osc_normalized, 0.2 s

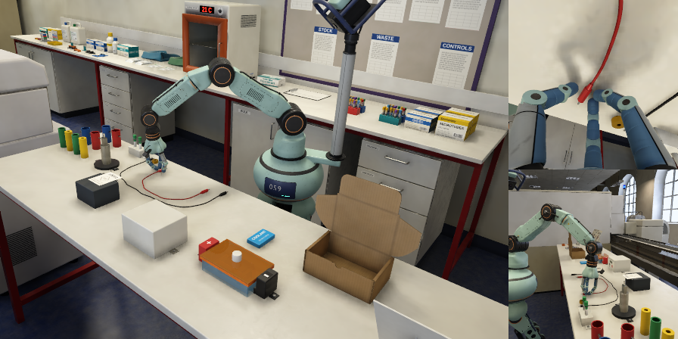R 235 -525 922, -18 2 -98, -40 -92 5, 18, tips 0 -34 147, 7 4 147, -8 4 147. Base. Camera 1723 380 1697, -87 -27 -41, -32 95 5

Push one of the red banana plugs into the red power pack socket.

[-0.001, 0.000, -0.053, -0.002, -0.002, -0.005, 0.76, 0.000, 0.000, 0.000, 0.000, 0.000, 0.000, 0.000, 0.000, 0.000, 0.000, 0.000, 0.000]
